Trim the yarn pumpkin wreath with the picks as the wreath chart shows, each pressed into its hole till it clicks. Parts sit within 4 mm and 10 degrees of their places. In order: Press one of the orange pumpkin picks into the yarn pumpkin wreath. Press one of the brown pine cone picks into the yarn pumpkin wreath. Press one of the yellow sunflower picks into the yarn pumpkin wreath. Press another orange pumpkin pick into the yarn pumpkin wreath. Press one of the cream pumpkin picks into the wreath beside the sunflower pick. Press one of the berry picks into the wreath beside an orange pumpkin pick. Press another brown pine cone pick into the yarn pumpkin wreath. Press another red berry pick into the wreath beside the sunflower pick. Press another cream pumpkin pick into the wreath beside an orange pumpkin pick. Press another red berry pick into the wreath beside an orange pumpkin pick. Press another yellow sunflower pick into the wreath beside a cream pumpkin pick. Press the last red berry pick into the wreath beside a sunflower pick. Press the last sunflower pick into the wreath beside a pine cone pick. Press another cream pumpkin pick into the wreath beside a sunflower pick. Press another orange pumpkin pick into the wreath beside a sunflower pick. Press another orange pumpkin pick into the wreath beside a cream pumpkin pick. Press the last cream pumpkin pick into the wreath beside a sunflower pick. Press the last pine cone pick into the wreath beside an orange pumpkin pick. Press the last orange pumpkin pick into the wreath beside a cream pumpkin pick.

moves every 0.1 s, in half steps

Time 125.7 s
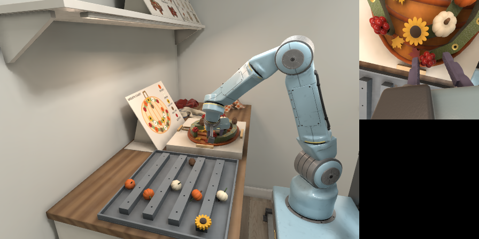C520 R529607482499587550600497508050e583515418

hold
R500496500
R498476496
R494458487
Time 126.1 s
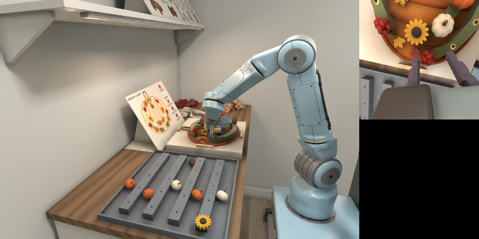C520 R529605482499587550600497508051e585515418

R487460455497504499500
R481472420493508499500
R475482394493510499500
R474490383494510501500
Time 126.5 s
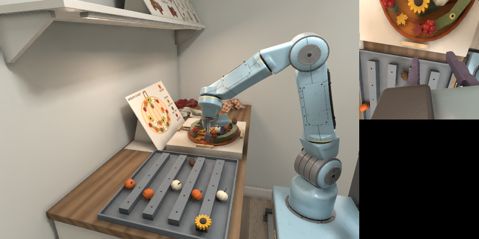C520 R525598463502589546600497502051e591513415

R471494376494508501500
R473496375492508502500
R473500375491508500500
R472502374493508499500
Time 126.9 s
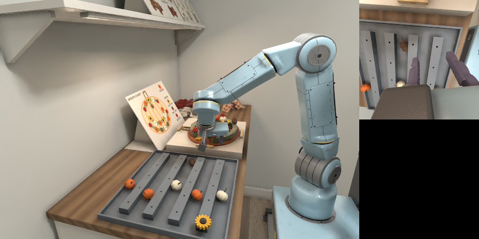C520 R519597436504591541600497496051e590513410

R472502374494508501500
R472504378492508502500
R472506378492508502500
R471508376494508501500
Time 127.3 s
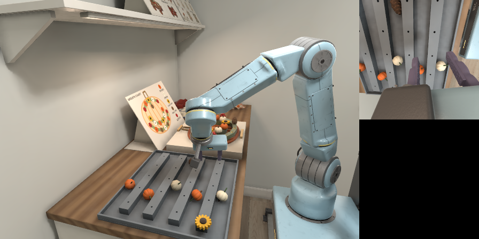C520 R514597409506593537599498490051e585516401

R472510374494508501500
R473512375492508502500
R474514377493508503500
R475516385493508503500
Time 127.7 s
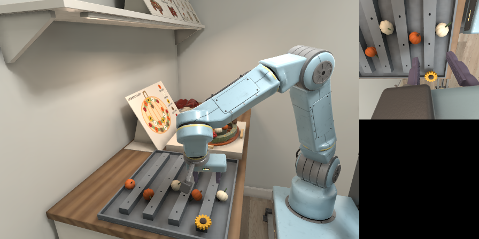C520 R508600382507595532599499484051e578521390

R477520398493506503500
R480520418495506503500
R485524438494506501500
R490528456496506500500
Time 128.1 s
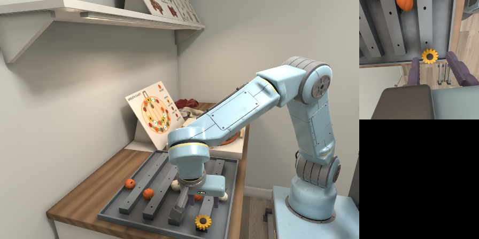C520 R505605365507596527598499479051e572527381

R494518478
R498506492498500501500
hold
hold
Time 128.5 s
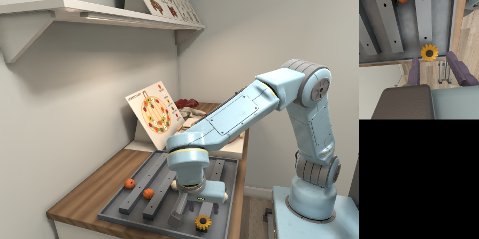C520 R504606363507596526598499478051e571528380

R498522501
R498542501
R499546498
R502538499
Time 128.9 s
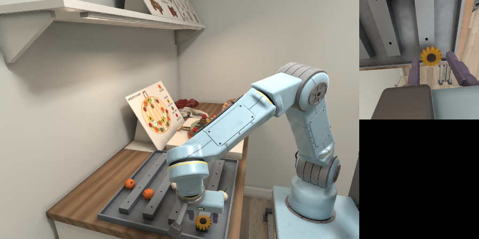C520 R504614363507596526597499478051e569530378

R503526501
R503514501
R502506499
hold
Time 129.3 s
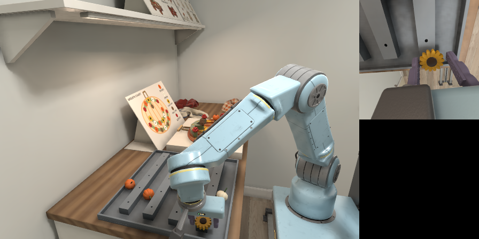C520 R504617363507596526598499478051e568531377

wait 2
R500500500500500500460
R498500501500500500460
R498500501500500500460
R500500500500500500460
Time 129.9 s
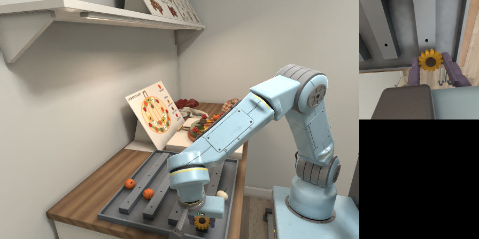C520 R504617363507596526598499478042e568531377

R500500500501500502490
R500500500501500502490
R500500500500500500490
hold
hold
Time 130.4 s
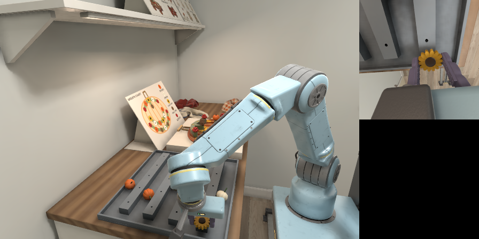C520 R504617363507596527598499478041e568531377

hold
hold
R498474501
R498446505
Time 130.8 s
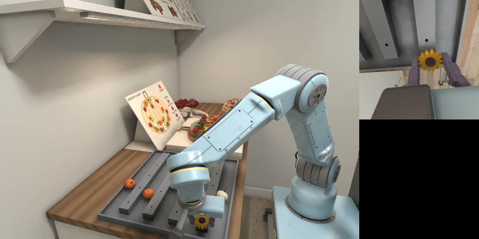C520 R504615363507596527598499478041e568531378

R502430528498506501500
R502432555500512500500
R503440588500516500500
R504452609500518500500
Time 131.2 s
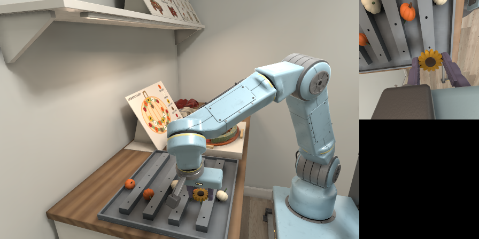C520 R504602371508596526596500472041e573525386

R505460624498520501500
R505470624500518500500
R505478629500516500500
R506480631500516500500
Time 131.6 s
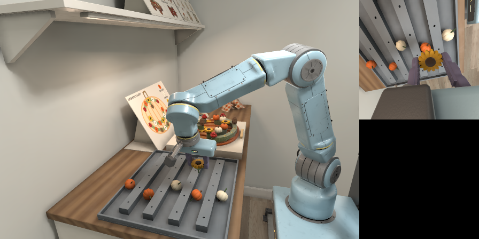C520 R505594399511597524591500459041e577519398

R507484628500516500500
R506488626500516500500
R505490629498516501500
R505492629498516501500
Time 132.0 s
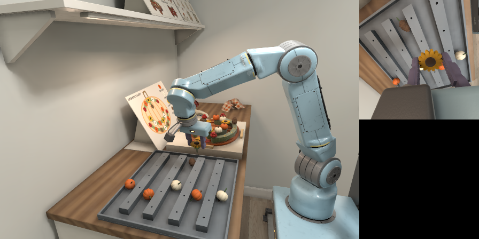C520 R506591431514597521585499447041e576518407

R505494629500516500500
R505496629500516500500e468512531
R506498631500516500500
R505498629501516502500
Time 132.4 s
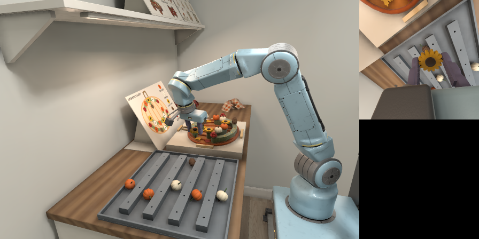C520 R507590456516597518579499438041e570521415

R505500629501516502500
R507504628500516500500
R505506629500516500500
R505508629501516502500
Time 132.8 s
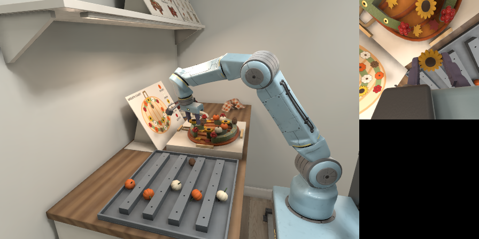C520 R508590488518597516569499428041e560527427

R507510628501516502500
R507516628499516503500
R506518617499516503500
R505520602500516500500
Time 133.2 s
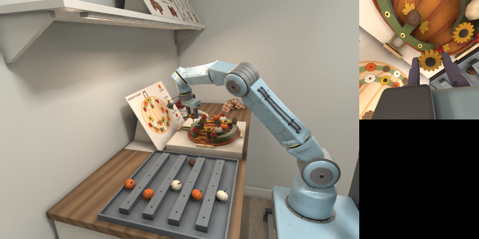C520 R509593512519597513561499421041e551538446

R504524585500514500500
R501528566501512502500
R502530546501510502500
R502532526500506500500
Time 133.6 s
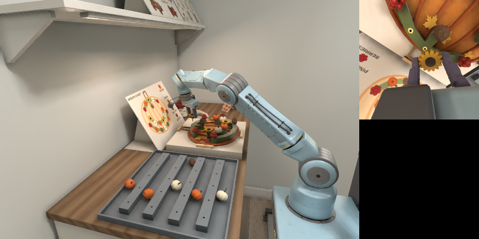C520 R510598530519598511552499415041e548549459

R501520511
hold
hold
hold
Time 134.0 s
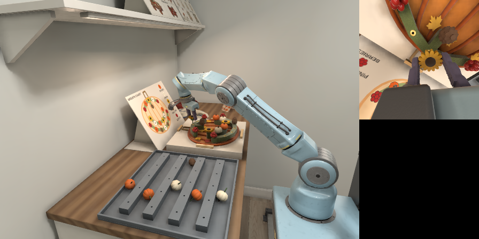C520 R510602532520597510551499414041e547550460

R502504499
R502506499
R502508499
R500510500
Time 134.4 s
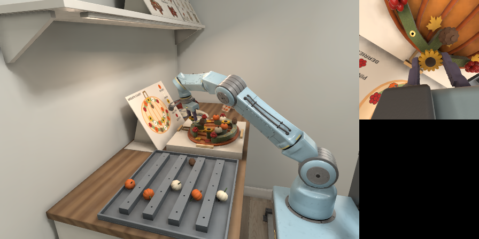C520 R510603532520597510551499414041e547550460

R500510500
R500512500
hold
hold
